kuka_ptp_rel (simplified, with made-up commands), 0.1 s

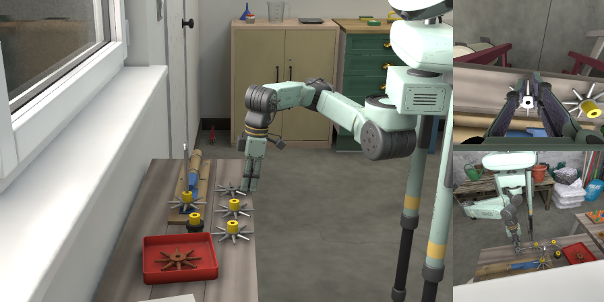R joints 67 94 -74 133 -82 95 -124, 593 2 26, 12 2 -99, -19 98 0, 13. Torso joints 513. Base. Camera 521 1411 644, 9 -93 -35, -100 -9 0

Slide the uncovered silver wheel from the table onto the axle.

PTP_REL {A1 -0.01, A2 -0.03, A3 -0.08, A4 0.06, A5 -0.08, A6 -0.04, A7 0.05}
